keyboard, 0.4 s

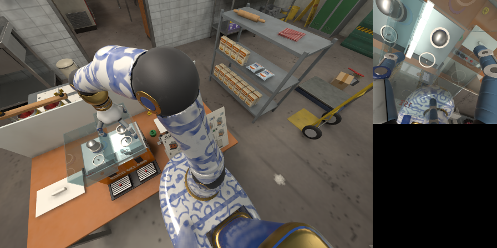R -291 503 310, 0 100 0, 86 0 51, 142, tips 0 -73 146, 80 40 142, -79 40 141. Base. Camera 878, 0 84 55, 100 0 0

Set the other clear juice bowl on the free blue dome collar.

> f21
